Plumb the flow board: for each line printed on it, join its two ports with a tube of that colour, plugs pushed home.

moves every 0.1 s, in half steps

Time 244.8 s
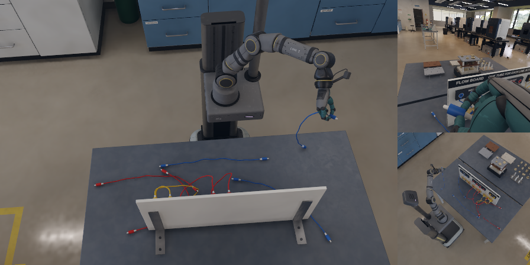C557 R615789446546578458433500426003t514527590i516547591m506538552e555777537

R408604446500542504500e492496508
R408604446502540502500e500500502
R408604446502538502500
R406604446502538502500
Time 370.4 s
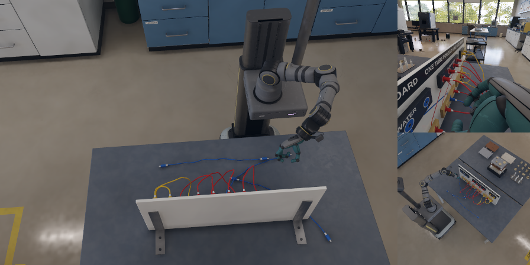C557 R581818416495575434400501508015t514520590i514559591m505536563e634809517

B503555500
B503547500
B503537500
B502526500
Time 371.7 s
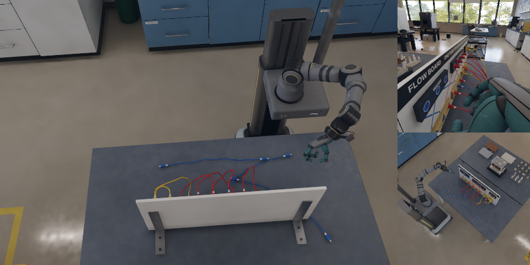C557 R605818416495575434400501508015t514520590i514559591m505536563e658809517

R488498539512476497500
R478500555524462493500i500499500
R468504559532454491500i499500500
R458508552537446486500t500503500i500498500m500500499
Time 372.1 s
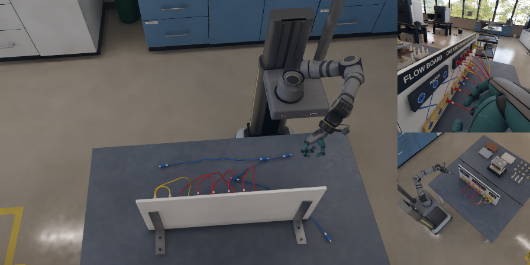C557 R603818424508581442400504492015t514520590i514559591m505536563e657800524

R448512544539442482500t499500500i500499500m500500499
R439518535539440478500m499500500
R433524527537440474500t500499500m500500501
R429534523531438471500
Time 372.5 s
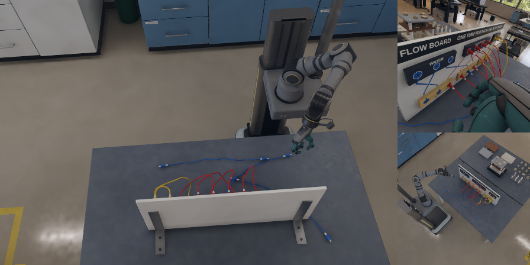C557 R595821431532589467409519464014t514521590i514558591m505536562e642785526

R431542523523438467500
R437552531513436465500e379460477
R446562540504436464500
R460576554494436464500
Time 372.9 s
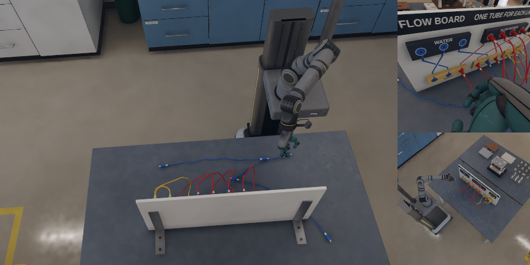C557 R586829436555583491431539439014t514521590i514558591m505536563e623777522

R475590565484436465500
R489600577475438469500
R502608584469440473500
R510614586463440478500
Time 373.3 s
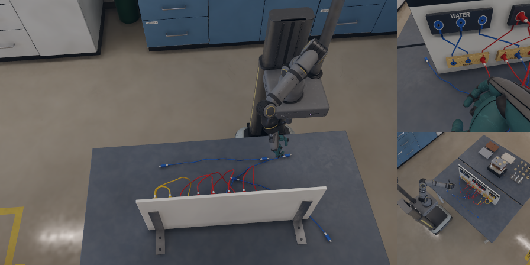C557 R584844448570571505464542417014t514521590i514558591m505536563e611775521

R518616585459442482500e462524452
R519618579455442484500
R521618571453442488500
R519618559452444492500
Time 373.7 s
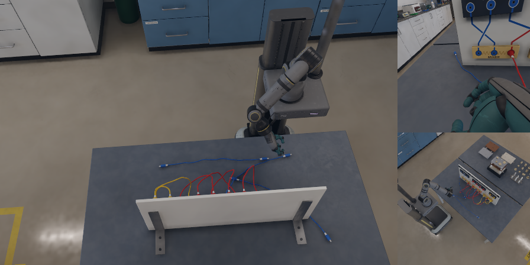C557 R587862461574566513496523403014t514521590i514558591m505536563e604780512

R516614547454446496500
R511606534464456498500
R507594522476468499500
R505566512488480501500
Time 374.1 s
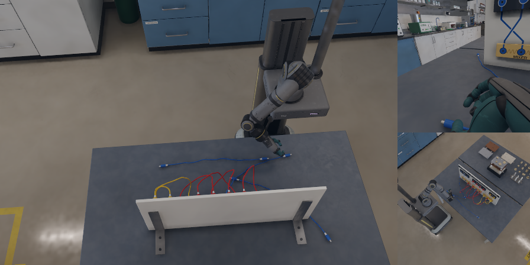C557 R589880467572568517522502402014t514521590i514558591m505536563e597791500

hold
hold
hold
hold
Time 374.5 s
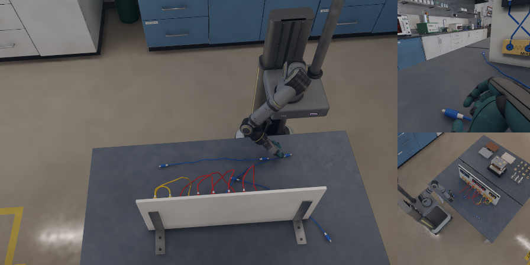C557 R589884468571568519526500403014t514521590i514558591m505536563e595794498

hold
R512506493e512506493
R525514487
R537520482
R539524482500502500500
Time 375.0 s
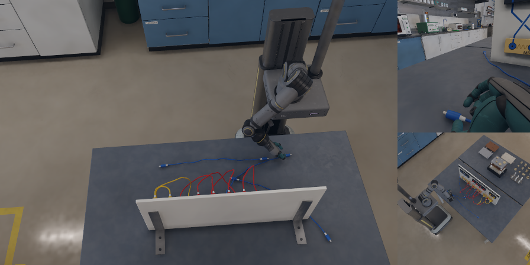C557 R592886467570568519526500403014t514521590i514558591m505536563e597795497

R529530487
R516534493
R506532498
R500526500
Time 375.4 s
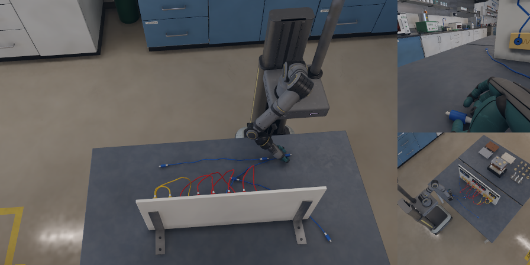C557 R596891465571568519526500403014t514521590i514558591m505536563e598798495

R500516500
hold
hold
Rt500503500i500498500
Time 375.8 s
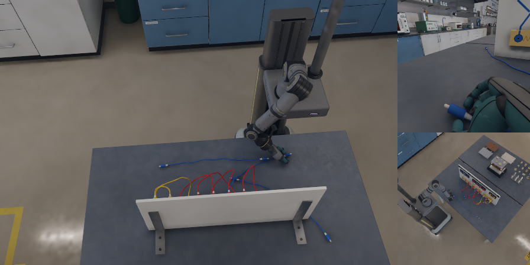C557 R596893465571568518525500403014t514521590i514558591m505536562e597799494

Rt500505500i500496500
hold
Ri500496500
Rt500502500i500496500
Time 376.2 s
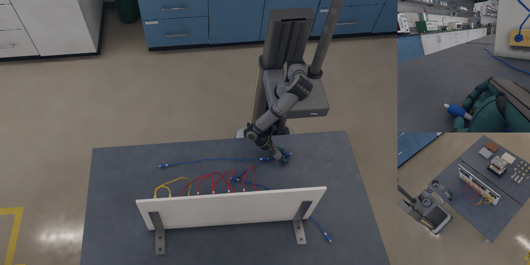C557 R596893465571568518525500403008t514525590i515554591m505536562e597799494

Ri500496500
Rt500497500i500496500
Ri500495500
hold
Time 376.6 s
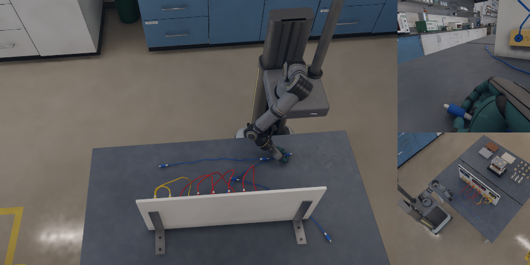C557 R596893465571568518525500403007t514524590i515549592m505536562e597799494

Rt500503499i500498499
Rt501510497i501494496m500500498
Rt502515494i503489493m500500497
R500498500t502516493i503487492
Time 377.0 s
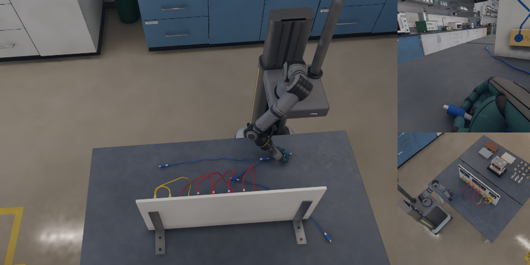C557 R596893465571568518525500403003t514526590i515547591m505537561e597799494

R500486498m500500497
R500468498i503487492
R500444500t502515492m500500497
R500430500t502516492
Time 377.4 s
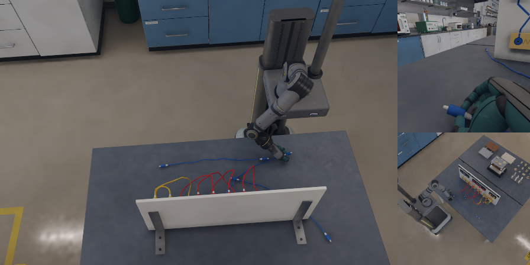C557 R596889465571568518525500403003t514527590i515547591m505537558e598796496

R498442500
R500464500i503486491m500500497
hold
hold
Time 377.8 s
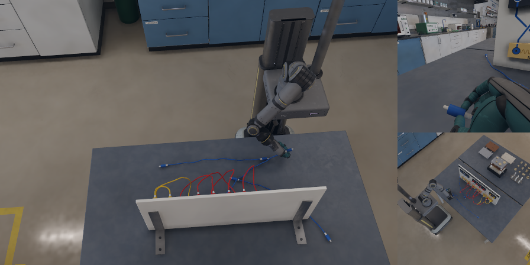C557 R596882465571568518525500403002t514527590i516548591m506537555e599791500

Rm500501498
hold
R498496498
R496474496502500500500e508488510
R490444492e513474523
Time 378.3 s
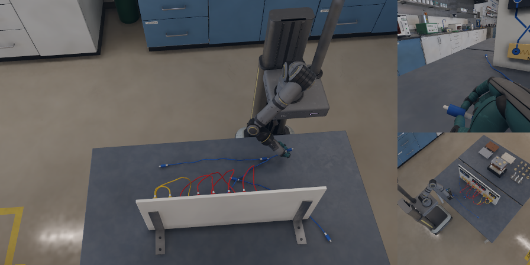C557 R596881465571568519525500403003t514527590i516548591m506538553e600791500

R483412481
R477390467504502500500
R470380449504516502500
R463382435504532504500
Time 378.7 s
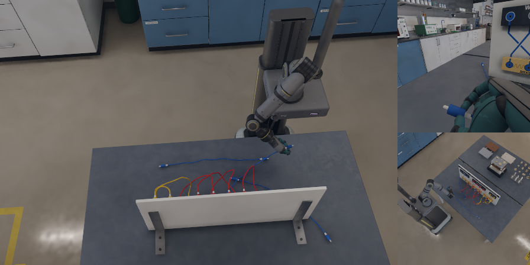C557 R593866461571568518523502403003t514527590i516548591m506538553e602784507

R459390422504548506500
R454398410502560506500
R452408400502566508500
R449416394502570508500e523480533
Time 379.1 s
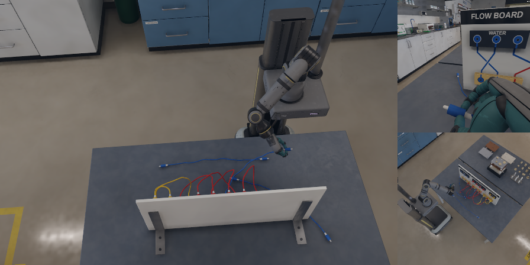C557 R586849447571571500495505400003t514527590i516548591m506538553e604778516

R447424392502572510500
R445432394502572510500
R448440400502574510500
R450450410502574510500
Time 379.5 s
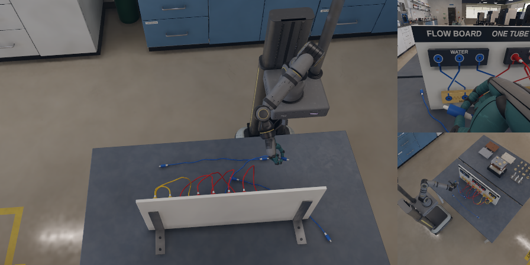C557 R577838430562574476458506410003t514527590i516548591m506538553e608776519

R453458422503574512500
R455466434503574512500e551514486
R460472446502574510500
R466480455502574510500
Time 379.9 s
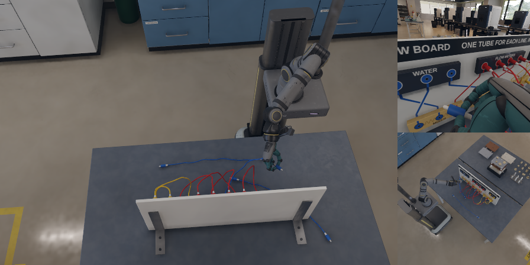C557 R569833418544578456425505433003t514527590i516548591m506538553e615778517

R470486461502574508500
R476492463500574508500
R482500461500572506500
R488506456500570506500
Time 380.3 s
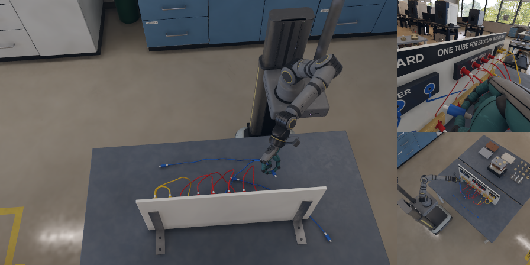C557 R564831412521580444405502468003t514527590i516548591m506538553e628788508

R494514452500560504500
R496520448500546504500
R498526446498530502500
R498528448
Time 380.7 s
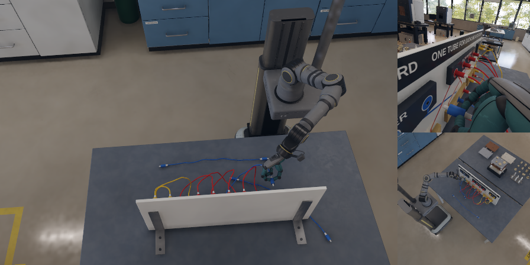C557 R563833403503581441400500495003t514527590i516548591m506538553e634804498

R498522462
R499512478
hold
hold
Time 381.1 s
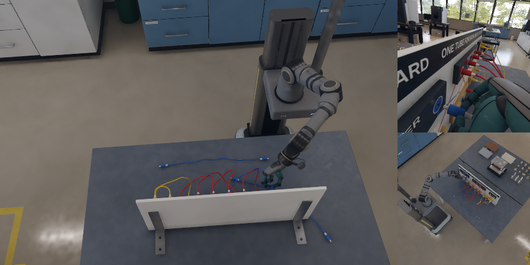C557 R563836399501580440400500498003t514527590i516548591m506538553e632808494

hold
hold
R500500496
R500500490
R499500488
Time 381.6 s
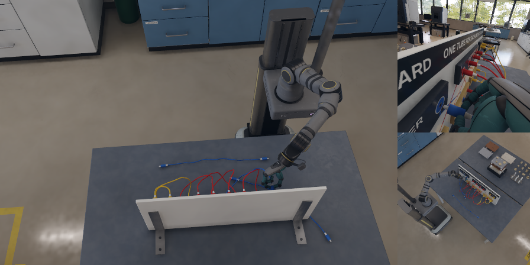C557 R563836398501580440400500498003t514527590i516548591m506538553e631808494

R497500488
R499498488500502500500
R501498488498504500500
hold
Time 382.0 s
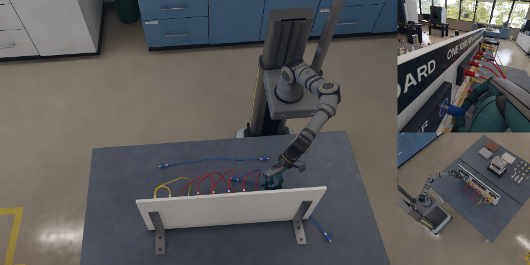C557 R563836396501580440400500499003t514527590i516548591m506538553e630809493

hold
hold
hold
hold
R502502494498504498500
